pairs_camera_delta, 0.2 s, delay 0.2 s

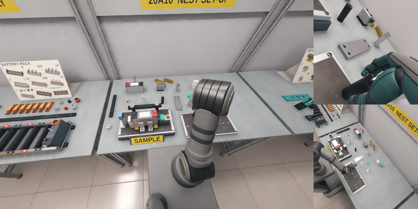R 276 52 742, -3 58 82, -35 -77 53, 39, tips 12 13 105, 17 66 106, 4 65 105. Base. Head -6 53. Camera 690, 0 -61 -80

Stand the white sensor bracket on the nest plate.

position x=+0 y=-24 z=-32 thumb thumb_x=+0 thumb_y=-1 thumb_z=+0 index index_x=+0 index_y=-1 index_z=+0 middle middle_x=+0 middle_y=+0 middle_z=+0 | base forward=+0 left=+0 turn_left=+0.0
